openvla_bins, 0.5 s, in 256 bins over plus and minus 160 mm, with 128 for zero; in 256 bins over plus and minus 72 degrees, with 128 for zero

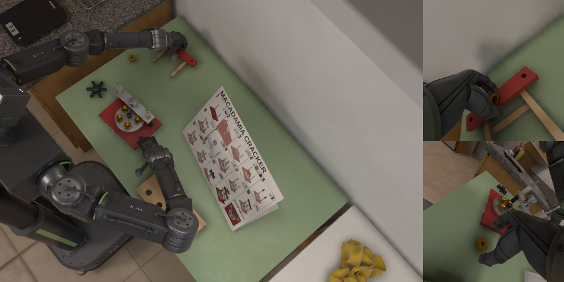R -236 42 1566, -4 32 95, -52 -82 25, 58, tips 12 4 105, 20 74 106, 5 74 105, -8 34 56, -18 33 50. L -131 -366 1733, -4 33 94, -66 70 -27, 25, tips 13 -19 104, 20 -57 105, 5 -57 105, -8 -34 53, -18 -33 48. Base. Camera 1550, 4 -33 -94

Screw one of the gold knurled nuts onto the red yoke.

128 128 128 128 128 128 182 128 128 128 128 128 128 128 128 128 128 128 128 128 128 128 117 143 94 127 129 129 31 128 128 128 128 128 128 128 128 128 128 128 127 128 128 126 128 128 128
